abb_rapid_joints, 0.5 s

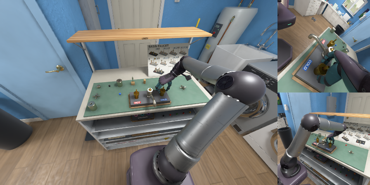R joints 55 34 44 81 12 84 -110, 488 -101 93, 1 1 -100, -6 100 0, 47, tips 15 16 124, 24 77 125, 6 77 125, -10 40 66, -21 39 60. Torso joints 552. Base. Head -7 46. Camera 22 142 579, 69 -9 -72, -13 -99 0
MoveAbsJ [54.7,34.4,44.1,81.2,12.4,84.2,-110.1], vmax, fine, tool0;
g_MoveTo 46.7;
Set_thumb [15.4,15.7,124.4];
Set_index [23.9,77.3,125.3];
Set_middle [6.3,77.4,125.1];
Set_ring [-9.6,40.2,66.0];
Set_little [-21.2,38.9,59.7];
Set_torso [552.3];
Set_base [0.0,0.0,0.0];
Set_head [-7.5,45.8];

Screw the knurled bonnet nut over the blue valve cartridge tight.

MoveAbsJ [48.3,41.5,46.6,72.0,1.3,99.6,-124.3], vmax, fine, tool0;
g_MoveTo 46.8;
Set_thumb [15.5,15.0,124.4];
Set_index [23.9,77.1,125.3];
Set_middle [6.6,77.8,125.0];
Set_ring [-9.6,40.3,65.8];
Set_little [-20.7,38.9,59.7];
Set_base [0.0,-0.1,0.0];
